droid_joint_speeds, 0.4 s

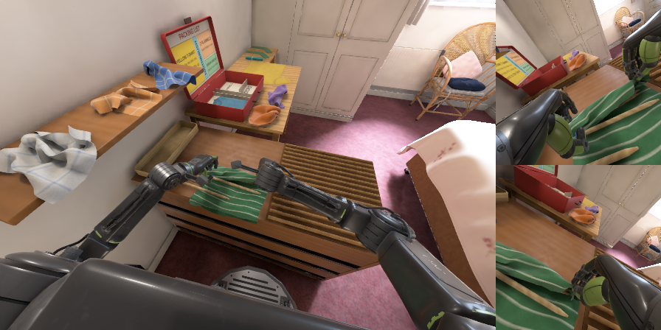R joints 51 12 -75 99 11 -84 86, 491 53 771, 12 18 -98, 99 -10 10, 0, tips 16 45 122, 22 56 125, 4 54 124, -13 52 122, -28 53 110. L joints 0 41 -11 121 31 -54 26, 463 233 781, 24 -22 -95, -96 11 -27, 17, tips 17 -25 107, 17 -69 108, 7 -43 74, -10 -40 66, -21 -39 60. Torso joints 349. Base. Head 12 50. Camera 97 18 1313, 63 13 -77, 21 -98 0

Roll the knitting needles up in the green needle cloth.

[0.07, 0.05, 0.01, -0.09, 0.03, 0.15, -0.01, 1.00, 0.000, 0.000, 0.000, 0.000, 0.000, 0.000, 0.000, 0.000, 0.000, 0.000, 0.000, 0.000, 0.000, 0.000, 0.000, 0.00, 0.00, 0.00, 0.00, 0.00, 0.00, 0.00, 0.83, 0.000, 0.000, 0.000, 0.000, 0.000, 0.000, 0.000, 0.000, 0.000, 0.000, 0.000, 0.000, 0.000, 0.000, 0.000, 0.001, 0.000, 0.000, 0.000, 0.00, 0.00]
